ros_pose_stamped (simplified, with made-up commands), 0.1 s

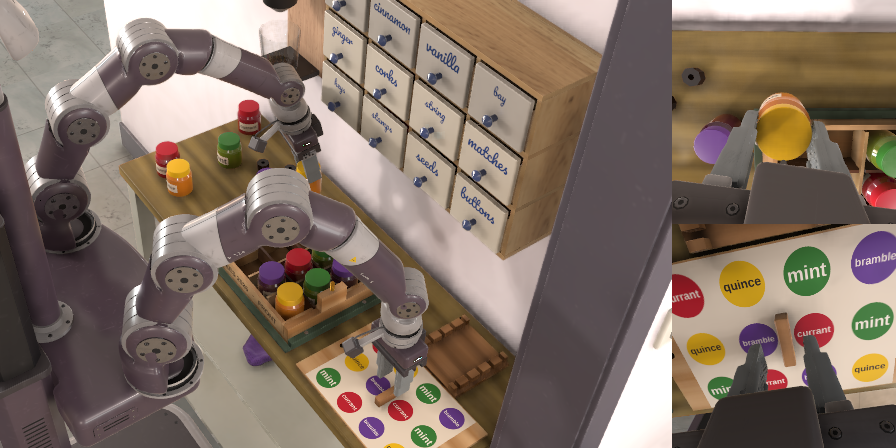R 392 -388 58, 1 1 -100, 0 -100 -1, 36. L 536 81 133, 24 -4 -97, -18 -98 0, 47. Base. Camera -298 -1073 1357, 45 56 -70, 81 -59 4
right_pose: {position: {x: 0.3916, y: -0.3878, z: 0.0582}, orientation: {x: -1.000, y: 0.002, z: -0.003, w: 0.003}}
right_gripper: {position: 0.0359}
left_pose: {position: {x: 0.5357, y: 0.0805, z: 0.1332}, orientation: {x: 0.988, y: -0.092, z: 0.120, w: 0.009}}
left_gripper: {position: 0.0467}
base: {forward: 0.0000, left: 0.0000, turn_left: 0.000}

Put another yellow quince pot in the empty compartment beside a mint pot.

right_pose: {position: {x: 0.3913, y: -0.3877, z: 0.0585}, orientation: {x: -1.000, y: 0.002, z: -0.003, w: 0.003}}
left_pose: {position: {x: 0.5189, y: 0.0582, z: 0.1314}, orientation: {x: 0.978, y: -0.173, z: 0.118, w: 0.022}}
left_gripper: {position: 0.0367}
base: {forward: 0.0000, left: -0.0001, turn_left: 0.000}
